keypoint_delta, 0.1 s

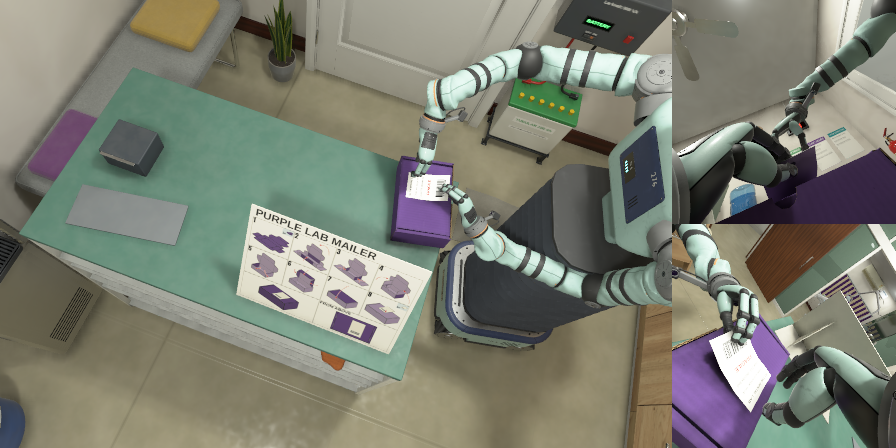R 302 1083 618, -14 99 -1, -16 -4 -99, 30, tips 13 18 104, 18 61 105, 4 61 105. L 384 1122 572, -65 24 73, 30 95 -4, 0, tips 13 -36 104, 17 -46 104, 4 -44 105. Base. Camera 2101, 7 92 38, 100 -8 0

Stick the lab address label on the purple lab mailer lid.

R499503498500500501500499501t500500500i500500500m500500500 L500500500500500500500500500t501493497i500506498m499505498 B500500500
